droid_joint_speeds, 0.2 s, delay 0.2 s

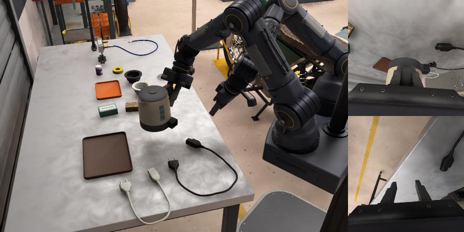R joints -42 63 37 89 -75 69 106, 348 224 941, 46 3 -89, -7 100 0, 46. L joints -9 34 -8 94 -56 70 124, 488 346 975, -3 59 -81, -100 -5 0, 20. Torso joints 512. Camera -242 1110 1661, 55 -60 -58, -75 -67 -2

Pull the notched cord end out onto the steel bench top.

[0.19, -0.25, 0.00, 0.35, -0.01, -0.12, 0.02, 0.58, 0.40, 0.14, -0.11, -0.44, -0.07, -0.30, -0.55, 1.00, -0.001]
